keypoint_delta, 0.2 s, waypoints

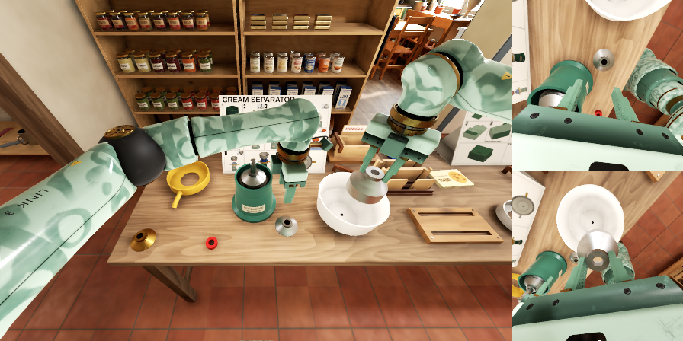R 274 317 304, -1 100 0, 77 0 -64, 39. L 79 405 322, -1 100 0, 9 0 -100, 55. Base. Head 0 46. Camera 579, 0 72 70, 100 0 0

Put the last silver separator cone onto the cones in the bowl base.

R500499500529501475470501525 L515559487496499501505499501 B500500500
